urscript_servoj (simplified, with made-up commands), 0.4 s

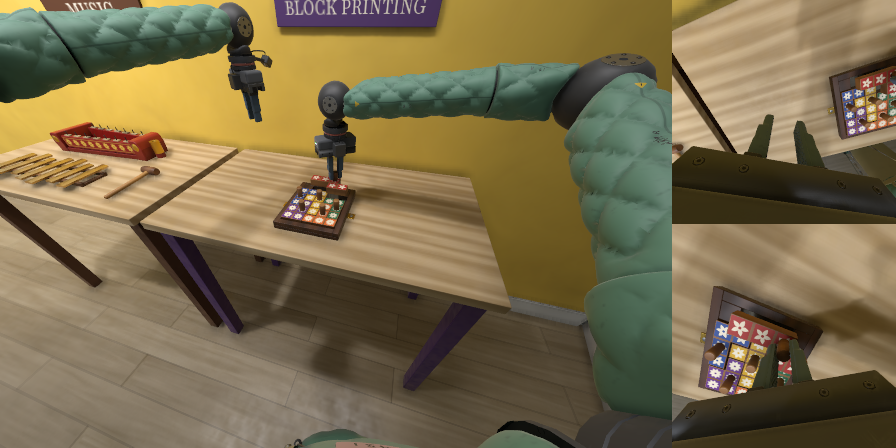R joints 108 34 -104 101 -77 83 -128, 778 -81 91, 0 0 -100, 23 -97 0, 17. L joints 112 30 -101 76 108 -95 -9, 916 154 232, 0 0 -100, -81 -58 0, 30. Torso joints 474. Camera 148 -9 441, 75 -9 -66, -12 -99 0
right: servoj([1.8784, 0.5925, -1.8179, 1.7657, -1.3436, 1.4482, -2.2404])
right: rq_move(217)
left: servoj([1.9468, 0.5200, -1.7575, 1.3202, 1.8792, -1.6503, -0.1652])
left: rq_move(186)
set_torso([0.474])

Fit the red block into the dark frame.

right: servoj([1.8668, 0.5949, -1.8196, 1.7680, -1.3501, 1.4396, -2.2417])
right: rq_move(255)
